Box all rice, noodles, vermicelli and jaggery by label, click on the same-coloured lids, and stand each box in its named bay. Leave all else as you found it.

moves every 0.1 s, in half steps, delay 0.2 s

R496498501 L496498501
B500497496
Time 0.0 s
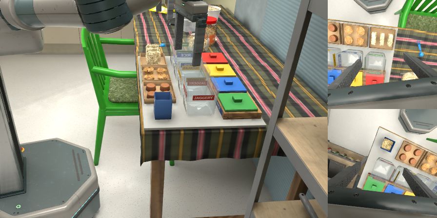C531 R521591481500600500465500594128e468537415 L504590596500600500465500594128e440533652

B501489485
B502478471
B503467456
B504458444
B504451434
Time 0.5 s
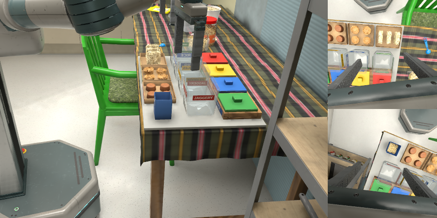C531 R520590472500600499469501595128e465537407 L508590587500600499469501595128e447533645

B504447428
B503444425
B503444425
B503447428
B503452434
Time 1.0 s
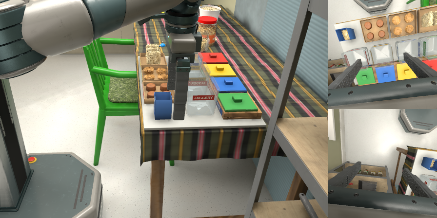C531 R507591402500600500495500600128e440537360 L525590517500600500496500600128e479533596

B503459443
B503467456
B502478469
B501489484
hold
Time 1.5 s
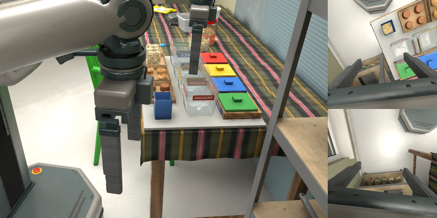C531 R484591353500600501516499599128e408537324 L525590462500600501516499599128e497533545

R500494506
hold
hold
hold
L497498499
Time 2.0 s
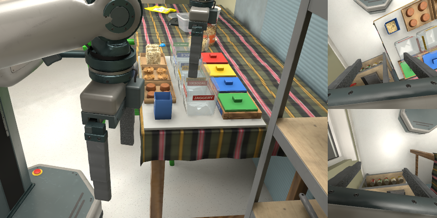C531 R482591351500600500518500598128e403537320 L525590459500600500518500598128e499533539

hold
hold
L493510511500496487460
R498498501 L488524519500494477460
L480538528498490465460
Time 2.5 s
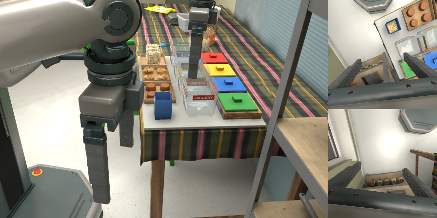C531 R482591350500600500518500598128e403537320 L525590458500600500518500598128e499533538

L476544536498490458500
L476548540497488455500
L474550541496488453500
L473550539496488453461
L471550540498488452500
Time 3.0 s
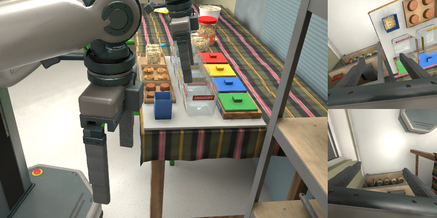C531 R482591350500600500518500598128e403537320 L522598463525597500511497599090e498533547

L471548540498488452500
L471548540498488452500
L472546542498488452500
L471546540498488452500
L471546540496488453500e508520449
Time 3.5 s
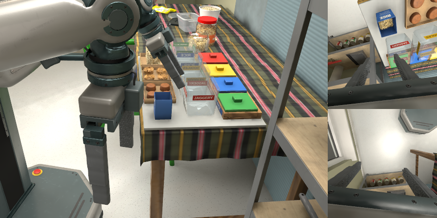C531 R482591350500600500518500598128e403537320 L517608471554584502501496600065e498535551

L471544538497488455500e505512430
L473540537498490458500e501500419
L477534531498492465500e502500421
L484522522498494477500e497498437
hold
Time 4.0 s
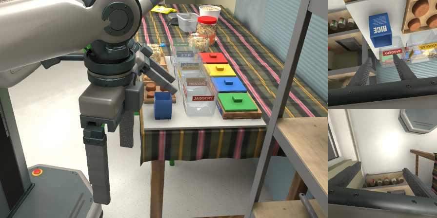C531 R482591350500600500518500598128e403537320 L512617478577564506493499600065e500538541

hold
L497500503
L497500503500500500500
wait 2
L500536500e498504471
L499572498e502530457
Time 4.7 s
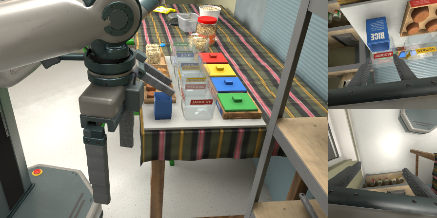C531 R482591350500600500518500598128e403537320 L511619480581558507491500600065e500538534

L499596498502500499500e504556452
L500594500e506566464
L499568503
hold
hold
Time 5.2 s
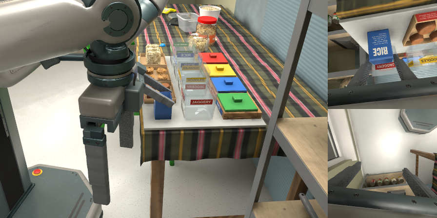C531 R482591350500600500518500598128e403537320 L511631479582557508491500600065e500544527

hold
L498500501
hold
L499498503500500500497
L499498503
hold
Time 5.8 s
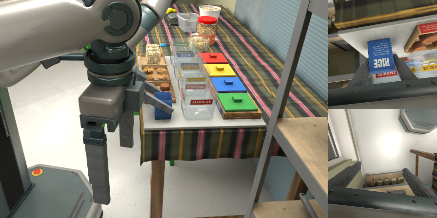C531 R482591350500600500518500598128e403537320 L511636479582557508491499600065e501548526

L499498503499500498497
hold
L498498501500500500497
hold
L498498501500500500497
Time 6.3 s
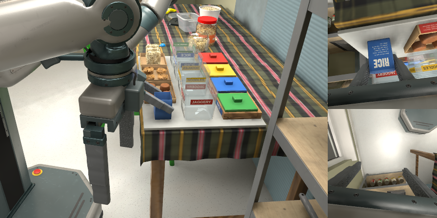C531 R482591350500600500518500598128e403537320 L511636480582557508491499600059e501548526

hold
hold
L499492503
L500462506498498501500
L503426514497496503500
L505392532493488509500
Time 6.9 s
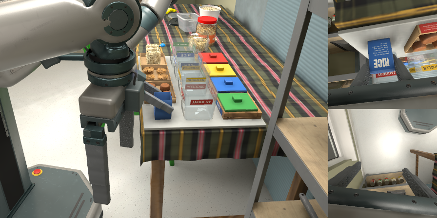C531 R482591350500600500518500598128e403537320 L511636479582557508491499600055e500548526

L509378550489480517500
L512386572483472523500
L516404583479468526500
L517428591476464529500
L518446593477464531500
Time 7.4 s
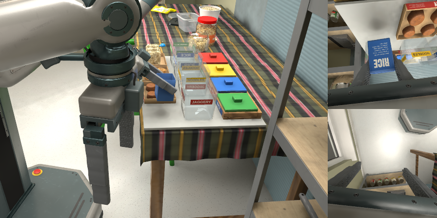C531 R482591350500600500518500598128e403537320 L512618486577563512482503598055e498532540

L518462595477462531500
L518472593477462531500e457492638
L516482594477462531500e454502630
L516488594477462531500e454510622
L515494592476462529500e453518614
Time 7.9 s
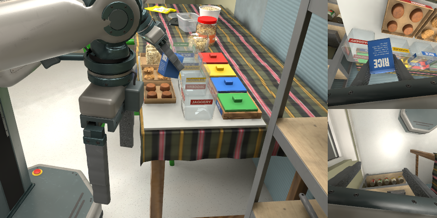C531 R482591350500600500518500598128e403537320 L516608503558580518457511590056e491525570

L515498592476462529500e453524608
L517502591477462531500e454530599
L517502591477462531500e453528590
L516504590477462531500
L516506590477462531500
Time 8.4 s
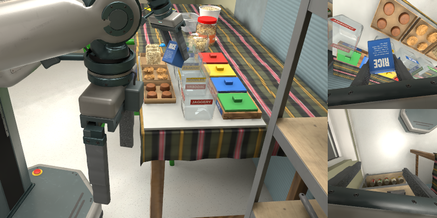C531 R482591350500600500518500598128e403537320 L519607521535592516434512574056e482527592

L516506588477462531500
L515506586478464529500
L514506578479468526500
L512504566484472522500
L507500544488482515500
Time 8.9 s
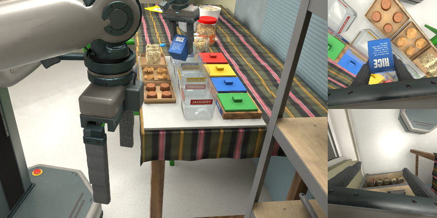C531 R482591350500600500518500598128e403537320 L523608538511599507415506553056e474534607

L502500525494490508500
hold
L499498503
hold
hold
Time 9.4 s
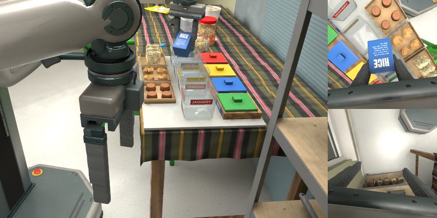C531 R482591350500600500518500598128e403537320 L525609546500600500409500542056e470537612

hold
hold
L498496501
hold
hold
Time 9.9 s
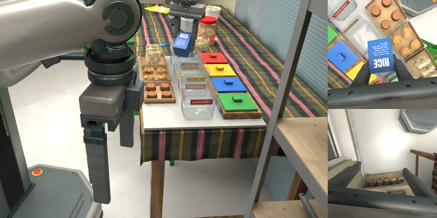C531 R482591350500600500518500598128e403537320 L525609546500600501409500542055e470537612

hold
hold
hold
L497502497486500507500
L495506493471500514500
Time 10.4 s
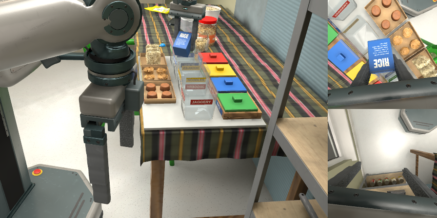C531 R482591350500600500518500598128e403537320 L525609546500600501409500542055e470537612

L495510493460500518500
L496512495454500520500
L496512495452498521500e483542525
L496512495450498522500e484542522
L497508497450498522500e489538517
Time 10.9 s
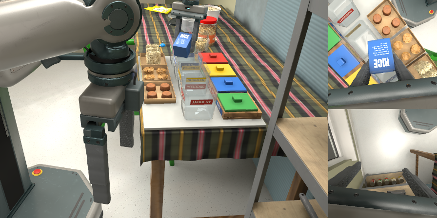C531 R482591350500600500518500598128e403537320 L525610545493599487409499542055e468542615

L497506499452500521500
L497498499452500521500
L498492501452500521500
L500486500452500521500
L501482502452500521500
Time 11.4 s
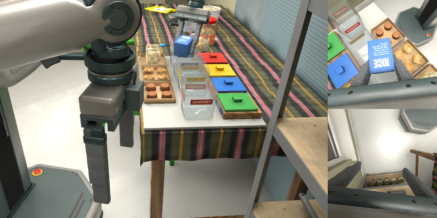C531 R482591350500600500518500598128e403537320 L524612544478586454409499542056e465550619

L501480502452500521500
L499480504452498521500
L499482504452498521500
L500482506452500521500
L503482508452500521500
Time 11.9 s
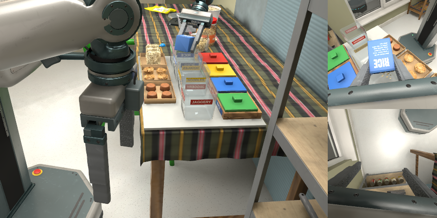C531 R482591350500600500518500598128e403537320 L524609545467563430409500542056e466558619

L503482508452500521500
L503482509452500521500e524548471
L501484508456500520500
L501490508469500513500
hold
